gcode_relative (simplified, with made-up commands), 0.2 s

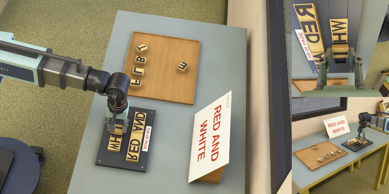R 604 -51 60, 0 0 -100, -100 -1 0, 41. Camera 770 -988 1439, -5 62 -78, 99 15 6

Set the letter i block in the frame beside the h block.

G91 G1 X0.8 Y0.5 Z-10.1 A0.0 B0.0 C0.0 S26.0
